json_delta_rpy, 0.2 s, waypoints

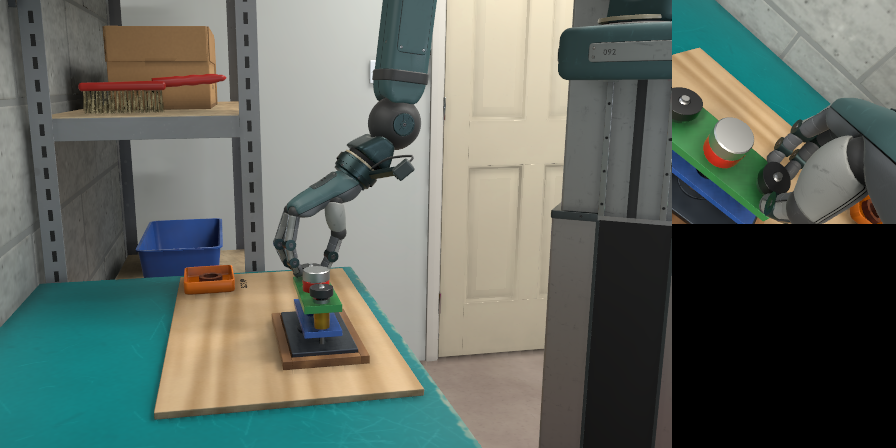R 456 -365 99, 11 -1 -99, 64 -76 8, 23, tips 11 27 124, 25 66 126, 4 64 125. Base. Camera 1235 104 350, -86 -47 -21, -48 88 -1

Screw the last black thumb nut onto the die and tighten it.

{"arm": {"position": {"x": 0.9, "y": 0.9, "z": 0.5}, "rotation": {"roll": -6.6, "pitch": 7.4, "yaw": 11.7}, "grip": 0.33, "thumb": {"thumb_x": 0.6, "thumb_y": -4.5, "thumb_z": -0.5}, "index": {"index_x": -0.6, "index_y": 5.0, "index_z": -1.0}, "middle": {"middle_x": 0.5, "middle_y": 6.0, "middle_z": -0.5}}}
